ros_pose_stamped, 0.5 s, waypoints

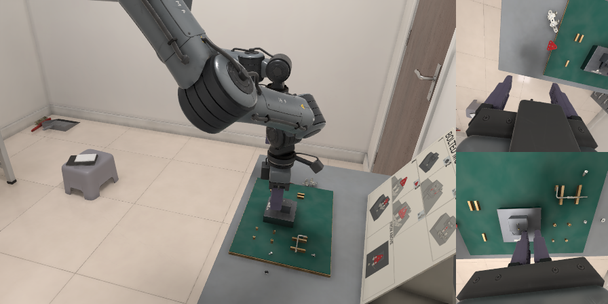R 358 -54 67, 0 0 -100, 10 -99 0, 13. L 313 187 147, 0 0 -100, 0 -100 0, 80. Base. Camera 380 -804 629, -18 85 -49, 97 22 3
right_pose: {position: {x: 0.3576, y: -0.0540, z: 0.0668}, orientation: {x: -0.999, y: -0.050, z: 0.000, w: 0.000}}
right_gripper: {position: 0.0133}
left_pose: {position: {x: 0.3130, y: 0.1874, z: 0.1473}, orientation: {x: 1.000, y: 0.000, z: 0.000, w: 0.000}}
left_gripper: {position: 0.0800}
base: {forward: 0.0000, left: 0.0000, turn_left: 0.000}

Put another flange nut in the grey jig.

right_pose: {position: {x: 0.3530, y: -0.2008, z: 0.0438}, orientation: {x: -0.993, y: 0.116, z: -0.001, w: 0.000}}
right_gripper: {position: 0.0344}
left_pose: {position: {x: 0.3132, y: 0.1874, z: 0.1473}, orientation: {x: 1.000, y: 0.000, z: 0.000, w: 0.000}}
